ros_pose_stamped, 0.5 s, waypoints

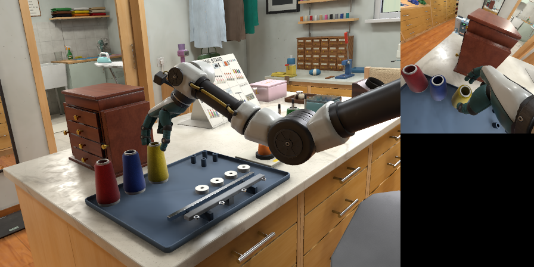R 717 -206 114, 7 33 -94, 98 -21 0, 61, tips 15 9 124, 24 84 126, 6 85 125, -10 40 66, -21 39 60. Base. Camera 65 473 416, 56 -77 -29, -82 -57 -7
pose: {position: {x: 0.7169, y: -0.2057, z: 0.1137}, orientation: {x: -0.766, y: -0.620, z: -0.134, w: 0.107}}
gripper: {position: 0.0606}
thumb: {thumb_x: 0.0155, thumb_y: 0.0089, thumb_z: 0.1243}
index: {index_x: 0.0237, index_y: 0.0845, index_z: 0.1255}
middle: {middle_x: 0.0064, middle_y: 0.0846, middle_z: 0.1252}
ring: {ring_x: -0.0098, ring_y: 0.0404, ring_z: 0.0657}
little: {little_x: -0.0214, little_y: 0.0392, little_z: 0.0598}
base: {forward: 0.0000, left: 0.0000, turn_left: 0.000}

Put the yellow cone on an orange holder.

pose: {position: {x: 0.7164, y: -0.2050, z: 0.0964}, orientation: {x: -0.766, y: -0.620, z: -0.134, w: 0.106}}
thumb: {thumb_x: 0.0155, thumb_y: 0.0090, thumb_z: 0.1243}
index: {index_x: 0.0237, index_y: 0.0852, index_z: 0.1250}
ring: {ring_x: -0.0099, ring_y: 0.0402, ring_z: 0.0653}
little: {little_x: -0.0208, little_y: 0.0391, little_z: 0.0592}
base: {forward: 0.0000, left: 0.0001, turn_left: 0.000}
